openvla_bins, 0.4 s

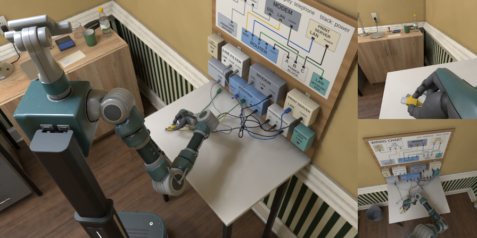R -18 32 1522, -58 57 58, -14 -77 62, 4, tips 17 32 125, 17 57 126, 7 44 64, -10 41 57, -21 40 52. Base. Camera 1248, -8 -64 -76

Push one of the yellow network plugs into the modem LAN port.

160 101 108 132 166 173 0 129 128 128 128 128 128 128 128 128 128 129 127 127 129 127 128 128 128
